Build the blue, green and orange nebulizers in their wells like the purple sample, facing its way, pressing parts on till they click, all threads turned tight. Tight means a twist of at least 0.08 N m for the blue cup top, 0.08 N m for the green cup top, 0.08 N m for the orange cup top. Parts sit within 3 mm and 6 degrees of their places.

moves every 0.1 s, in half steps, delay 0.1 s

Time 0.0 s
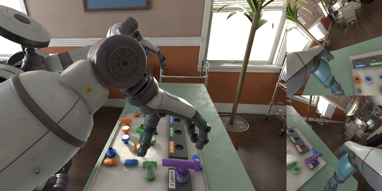C526 R515568333500600499597500525119t521486652i530630654m506630655e402566276 L511565489501600500403501476119t522514652i530370654m506370654e427550575

hold
R500496500 L500496500
R500488500e498488499 L498488499e508512491
R499474502e499478502 L498474499e512518489
R499464502e497464500 L498464499e510510485
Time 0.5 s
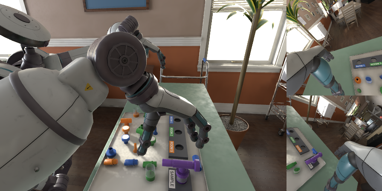C526 R515566333500600499597500525119t521486652i530630654m506630655e402565276 L511563488501600500403500476119t522514652i530370654m506370654e427550574

R498456499e494452498 L499458502e508496484
R500444500e491438498 L500444500501500498500e507484482
R498442499e491434498 L500442500e507480482
R500448500e491440498 L500450500e504476485
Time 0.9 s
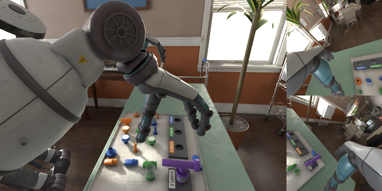C526 R514556333500600499597500525119t521486652i530630654m506630655e401555276 L511552488501600500403501476119t522514652i530370654m506370654e429550571

R500452500501500498500e491442498 L500454500e503472487
R502456501e491444498 L500456500e502472488
R500456500e493442499 L500454500e502470488
R500454500e493442499 L500454500e502470488
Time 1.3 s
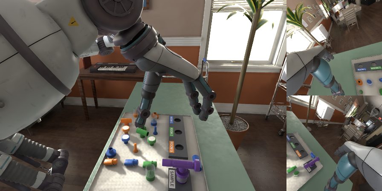C526 R514546333500600500597500525119t521486652i530630654m506630655e399542276 L511542489501600500403501476119t522514652i530370654m506370654e430544568

R500452500e493440499 L500454500e502470488
R500454500e491440498 L500454500e500470490
R500458500e491444498 L500458500e500470490
R500462500e493448499 L498460499e499472492
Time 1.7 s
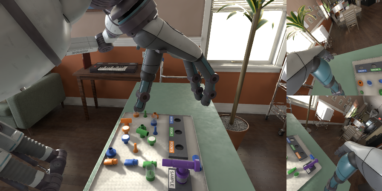C526 R514536333501600500597499525119t521486652i530630654m506630655e398529275 L511532489501600500403501476119t522514652i530370654m506370654e430538566

R500464500e493450499 L498464499e499474492
R500464500e491450498 L500466500e498476490
R500460500e488440498 L500460500e498470490
R500460500e488438498 L500460500e496470489
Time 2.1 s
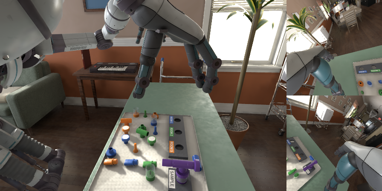C526 R514528333500600500597500525119t521486652i530630654m506630655e396518275 L511524488501600500403501476119t522514652i530370654m506370654e430533564

R498458499e487430500 L500458500e496472486
R500458500e484422500 L500458500e494470485
R500462500e484420500 L502464501e493474487
R500478500e487432500 L502480501e490484487
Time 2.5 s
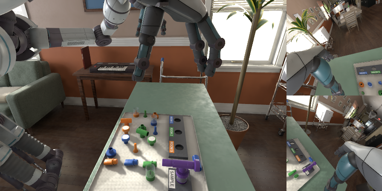C526 R514519333500600500597500525119t521486652i530630654m506630655e393503275 L511515488501600500403501476119t522514652i530370654m506370654e429526561

R503488500500500500500 L503492500e496502486
R504500501499500502500 L503502500499500502500e501512486
R503508500 L503510500500500503500e505516491
hold
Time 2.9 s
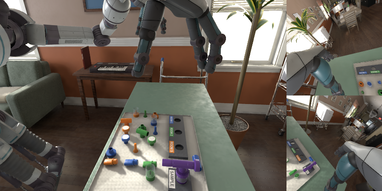C526 R514518333499600499597501525119t521486652i530630654m506630655e392492275 L511515489500600499403500476119t522514652i530370654m506370654e428526559

hold
hold
B500500498
B504503490
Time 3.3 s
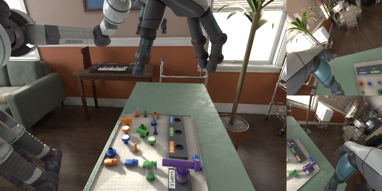C526 R515517333500600499597501525119t521486652i530630654m506630655e392491275 L511514488500600500403500476119t522514652i530370654m506370654e428526558

B511507475
B519512458
B526516444
B530518434
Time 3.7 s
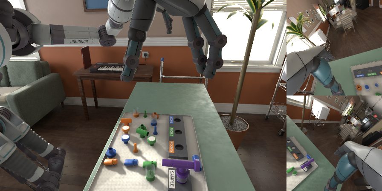C526 R509517322500600499599500516119t521486652i530630654m506630655e384492275 L519514477501600500401501484119t522514652i530370654m506370654e439526555

B532519429
B531518430
B529517435
B524514445
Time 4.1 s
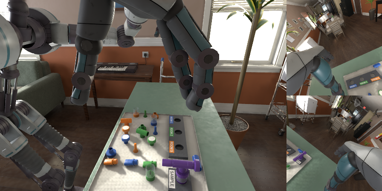C526 R495517298500600499600500496119t521486652i530630654m506630655e363492277 L535514449500600500400500505119t522514652i530370654m506370654e471526541

B518511459
B511507476
hold
hold
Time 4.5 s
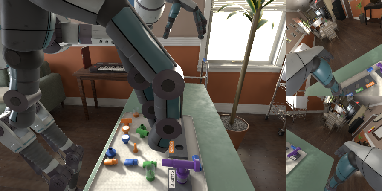C526 R485518287499600500599501486119t521486652i530630654m506630655e349492281 L541514432500600500401500515119t522514652i530370654m506370654e490526528

hold
hold
hold
hold
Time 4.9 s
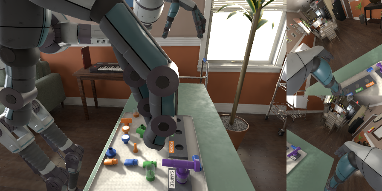C526 R484517287499600499599500486119t521486652i530630654m506630655e349492281 L540514433500600500401501515119t522514652i530370654m506370654e490526528

hold
hold
hold
hold
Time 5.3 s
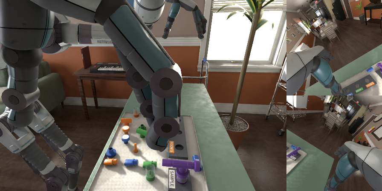C526 R485517287499600499599501486119t521486652i530630654m506630655e349492281 L541514433500600500401500515119t522514652i530370654m506370654e490526528

hold
hold
R500504500
R499506502
R497510503e497502500
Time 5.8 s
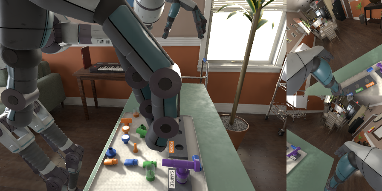C526 R485518287499600499599501486119t521486652i530630654m506630655e349492281 L541514433500600500401500515119t522514652i530370654m506370654e490526528

R497514503500498500500e497500500
R497520503e496508499
R498522506499498502500e496508499
R498528509e496510499
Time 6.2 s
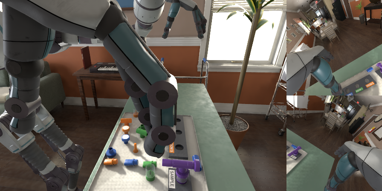C526 R484520288499600499599500487119t521486652i530630654m506630655e348493281 L541514433500600500401501515119t522514652i530370654m506370654e490526528

R497530510500498500500e496512499
R497534510500496500500e494518498
R497536513500496500500e497520497
R498542519500496503500e497518497
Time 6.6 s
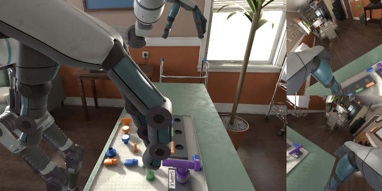C526 R484527290499600499599501488119t521486652i530630654m506630655e347496281 L541514433500600500401500515119t522514652i530370654m506370654e491526528

R498544522500494503500e494518498
R498546524500494500500e498518499
R500546528500494500500e494522498
R499548533500492500500e504524498
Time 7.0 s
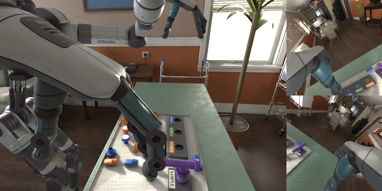C526 R483536294498600499600502492119t521486652i530630654m506630655e347500280 L541514433500600500401500515119t522514652i530370654m506370654e490526528

R499550536502490501500e500526497
R501550540502490501500e507524498
R502550545502490501500e510524498
R501554550500490500500e508524496
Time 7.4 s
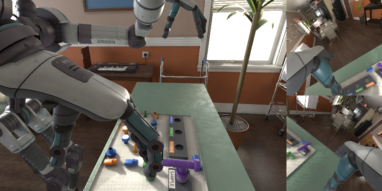C526 R483546301498600499600502498119t521486652i530630654m506630655e347504280 L541514433501600500401501515119t522514652i530370654m506370654e490526528

R502548551501488498500e508520496
R501548555501488498500e511520496
R501548560503486500500
R501544562503486500500
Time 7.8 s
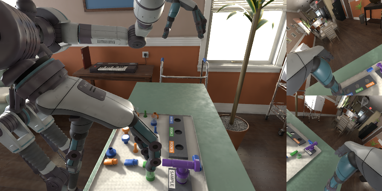C526 R483557312498600499600502506119t521486652i530630654m506630655e349509279 L541514433500600500401500515119t522514652i530370654m506370654e490526528

R500542564500486500500
R498542566500486500500e517516498 Le499500502
R497540567501486498500e517508498
R496540574501482498500e520508498
